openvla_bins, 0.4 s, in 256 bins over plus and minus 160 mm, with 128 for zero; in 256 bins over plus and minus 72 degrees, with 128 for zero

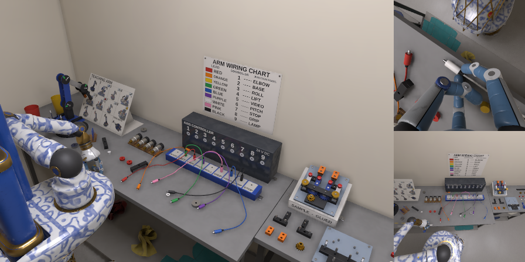R -494 219 1578, 30 91 30, -74 2 67, 21, tips 0 28 102, 13 5 145, -13 5 146. Base. Camera 1841, 1 -85 -53

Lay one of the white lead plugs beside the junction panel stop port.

128 128 128 128 128 128 20 128 128 128 114 124 126 142 125 126 128 128 128
